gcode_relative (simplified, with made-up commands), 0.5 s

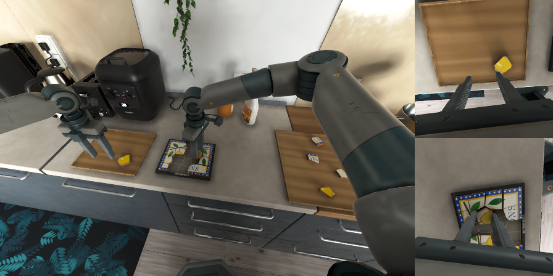R 580 -12 38, 0 0 -100, -86 52 0, 39. L 578 370 71, 0 0 -100, -18 -98 0, 63. Base. Head -6 46. Camera 137 -6 586, 69 -7 -72, -10 -99 0

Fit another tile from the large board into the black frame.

T1 G91 G1 X0.4 Y-3.2 Z-1.7 A0.0 B0.0 C0.0 S0.0
